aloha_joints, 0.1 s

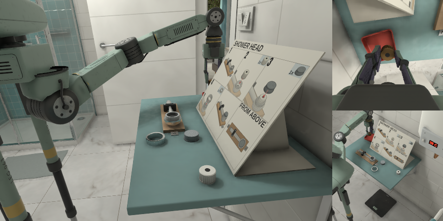R joints -50 108 81 59 78 107 -90, 815 193 100, -1 -1 -100, -98 21 1, 35. Torso joints 526. Camera 483 -644 327, 13 92 -38, 98 -17 -6
[-0.865, 1.880, 1.420, 1.034, 1.361, 1.860, -1.579, 0.29, 0.526]

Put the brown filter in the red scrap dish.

[-0.789, 1.860, 1.459, 0.911, 1.405, 1.829, -1.505, 0.00, 0.526]
